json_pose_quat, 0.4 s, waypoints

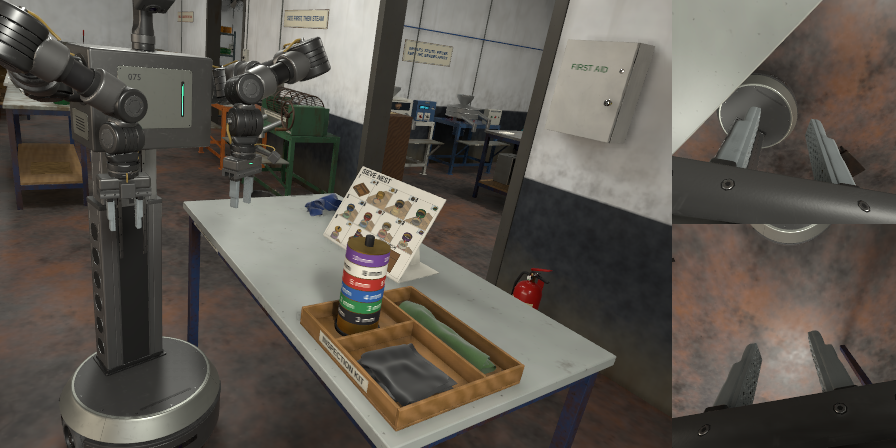R 382 -199 212, 0 0 -100, 18 98 0, 47. L 456 75 257, 0 0 -100, 34 -94 0, 46. Base. Camera 1464 -626 654, -64 69 -34, 70 71 12
{"right": {"position": [0.382, -0.199, 0.212], "rotation": [0.000, -0.088, -0.996, -0.001], "gripper": 0.047}, "left": {"position": [0.456, 0.075, 0.257], "rotation": [0.000, -0.985, -0.175, 0.002], "gripper": 0.046}, "base": [0.000, 0.000, 0.000]}

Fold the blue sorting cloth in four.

{"right": {"position": [0.383, -0.198, 0.212], "rotation": [0.001, -0.084, -0.997, -0.001]}, "left": {"position": [0.456, 0.077, 0.256]}, "base": [0.000, 0.000, 0.156]}
